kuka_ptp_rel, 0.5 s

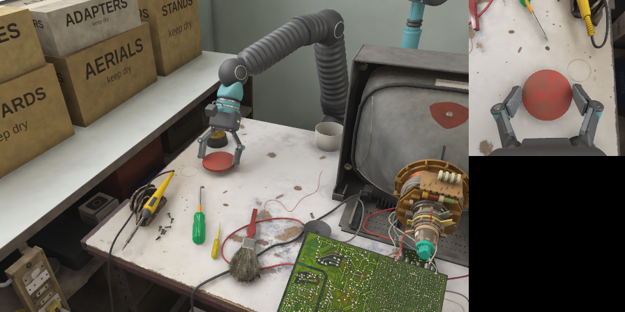R joints -22 11 91 21 48 142, 612 293 23, 37 44 -82, 77 -64 0, 87. Torso joints 155. Camera 816 1110 591, -24 -80 -55, -95 32 -4

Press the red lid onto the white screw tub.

PTP_REL {A1 -2.95, A2 -13.70, A3 11.48, A4 1.55, A5 3.36, A6 -3.59}
GRIP(78.8)
